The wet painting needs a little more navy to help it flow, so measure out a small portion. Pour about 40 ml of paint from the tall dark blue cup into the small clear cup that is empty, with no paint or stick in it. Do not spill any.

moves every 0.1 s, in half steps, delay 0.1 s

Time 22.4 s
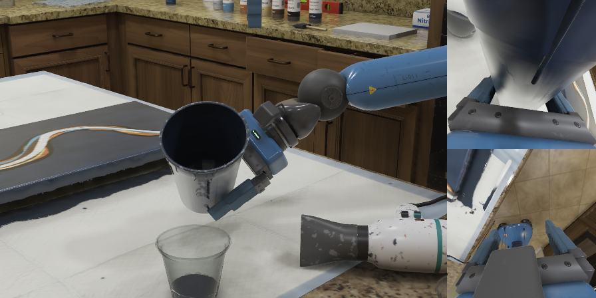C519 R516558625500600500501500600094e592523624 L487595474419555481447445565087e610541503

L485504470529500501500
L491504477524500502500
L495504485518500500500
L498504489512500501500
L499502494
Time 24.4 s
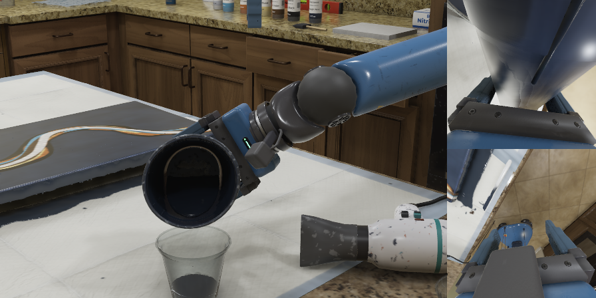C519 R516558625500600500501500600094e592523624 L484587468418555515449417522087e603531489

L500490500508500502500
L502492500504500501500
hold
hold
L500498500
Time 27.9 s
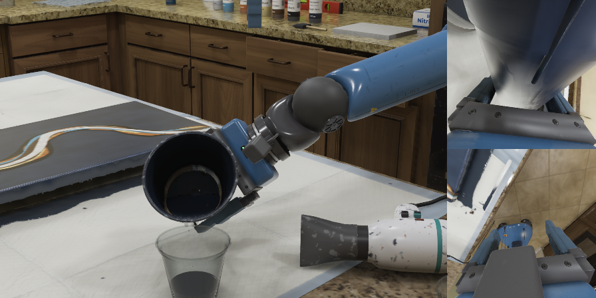C519 R516558625500600500501500600094e592523624 L484596468418558496448429548087e602532494

L500506498490500500500
L500504498494500499500
hold
hold
L504496507494500501500
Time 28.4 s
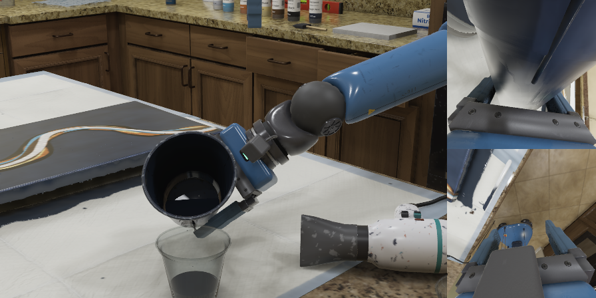C519 R516558625500600500501500600094e592523624 L484597468419558493448432551087e602532495

L506492516486500499500
L509490523478500499500
L514488528473500500500
L520492536469500499500
L524490539467500498500
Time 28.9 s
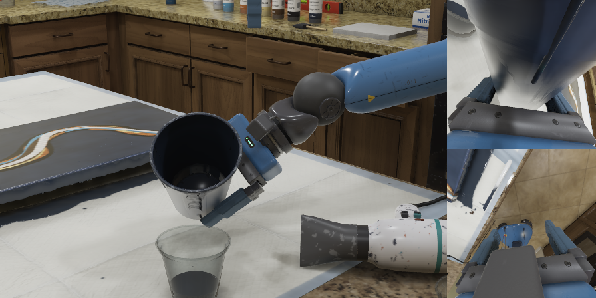C519 R516558625500600500501500600094e592523624 L487595474419556481447445565087e610541503

L528490546467500498500
L534492549467500500500
L536492554467500500500
L540492557466502498500
L543492560466502498500
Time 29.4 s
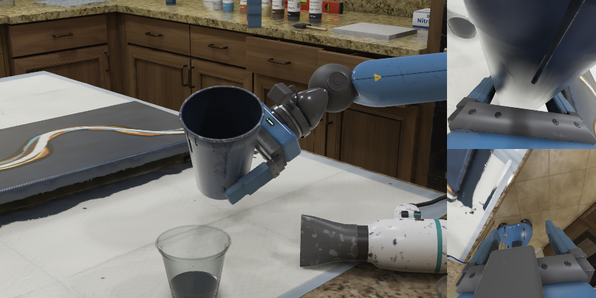C519 R516558625500600500501500600094e592523624 L496593489420548465447469579087e622550513

L545492562467502500500
L546492566467502500500
L549494569467502498500
L552496574471504499500
L557498579477504501500
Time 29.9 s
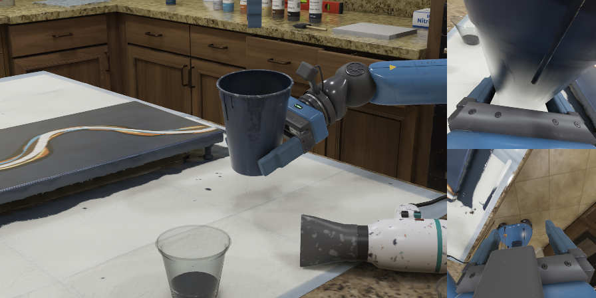C519 R516558625500600500501500600094e592523624 L510592508419536454449494586087e635556521

L559502582485504501500
L559506582494504501500
L559512582498504500500
L559518582500504500500
L552528574500504500500
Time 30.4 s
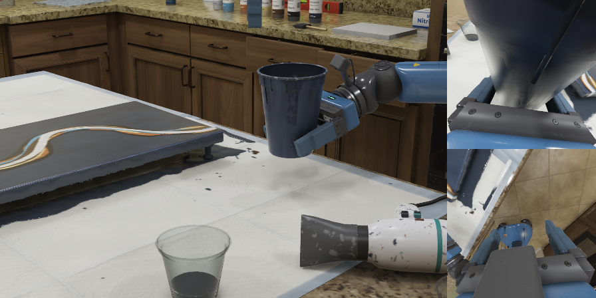C519 R516558625500600500501500600094e592523624 L525594529417533455452500588087e645559524

L546538566500504500500
L532544549
L520544527
L509536514
L503526505
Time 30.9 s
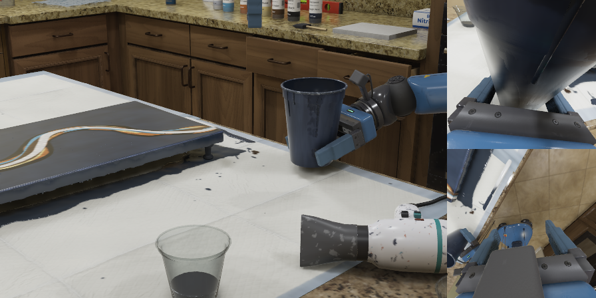C519 R516558625500600500501500600094e592523624 L535604542416532456454500589087e648559527

L502514500
hold
hold
L500502500500500498507
hold
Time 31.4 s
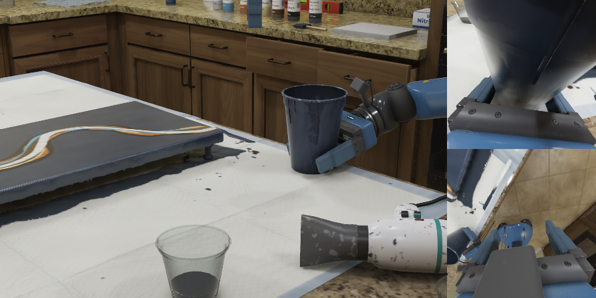C519 R516558625500600500501500600094e592523624 L535607542416533456454500589087e647558528

hold
hold
L502498500
L515498508
L529498515
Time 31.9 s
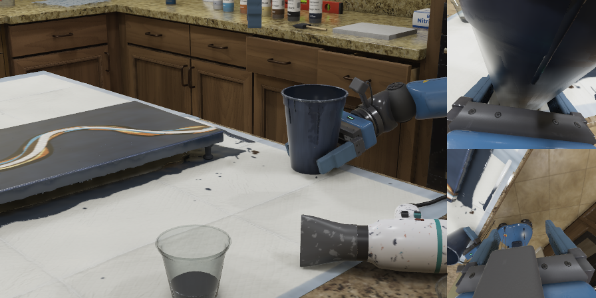C519 R516558625500600500501500600094e592523624 L536607543416533456454500589094e648559527

L539498519
L542498522
L549494526
L557488528
L557478528
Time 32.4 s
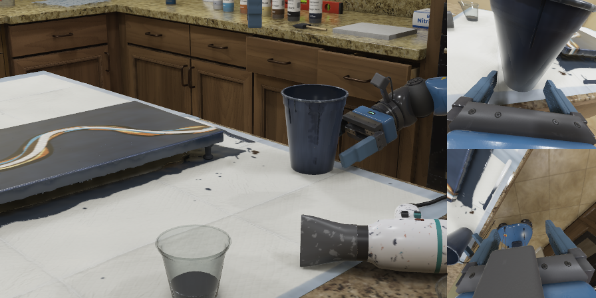C519 R516558625500600500501500600094e592523624 L549606550416533456454500589094e655560525

L549474526
L537476519
L522482511
L511492505
hold
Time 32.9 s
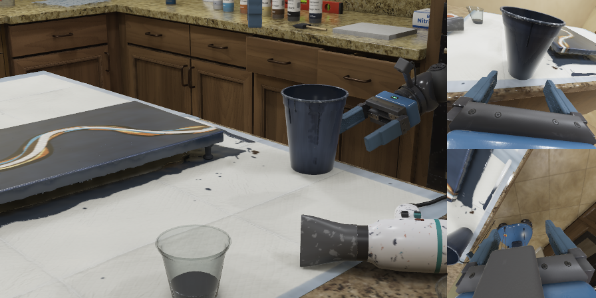C519 R516558625500600500501500600094e592523624 L558600554416533456454500589094e659561522

hold
hold
L500498500
hold
hold
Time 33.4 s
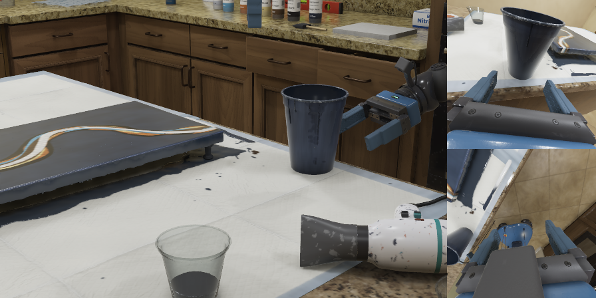C519 R516558625500600500501500600094e592523624 L558600554416533456454500589094e659561522

hold
hold
hold
hold
hold
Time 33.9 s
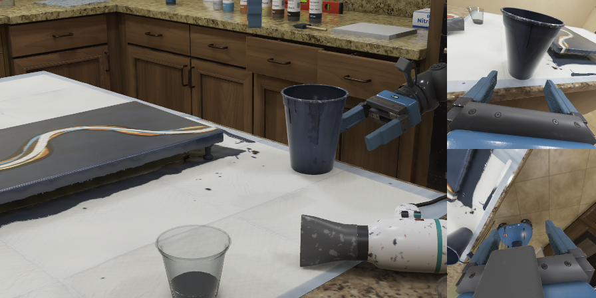C519 R516558625500600500501500600094e592523624 L558600554416533456454500589094e659561522

hold
hold
hold
hold
hold
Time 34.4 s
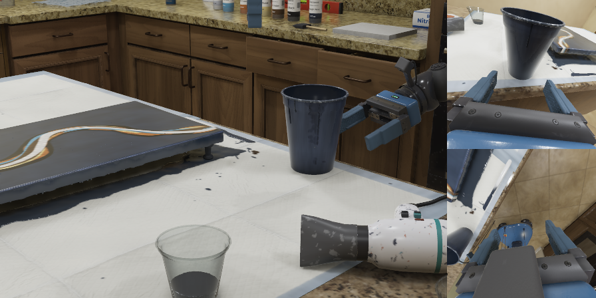C519 R516558625500600500501500600094e592523624 L558600554416533456454500589094e659561522

done
